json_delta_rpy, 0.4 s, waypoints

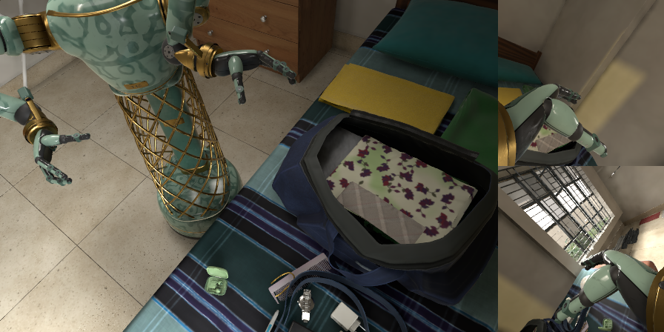R 381 -94 909, 34 94 -5, 93 -34 -10, 81, tips 13 -10 103, 18 89 104, 3 90 105. L 403 306 1015, 93 34 -17, 34 -94 0, 81, tips 13 10 103, 18 -89 104, 3 -89 105. Camera 841 255 1397, -59 -1 -81, 14 98 -11

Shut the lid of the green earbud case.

{"right": {"position": {"x": -0.1, "y": 0.8, "z": -99.6}, "rotation": {"roll": -0.1, "pitch": 0.0, "yaw": 0.0}}, "left": {"position": {"x": -1.0, "y": 0.2, "z": -100.1}, "rotation": {"roll": -0.1, "pitch": 0.0, "yaw": 0.0}}}
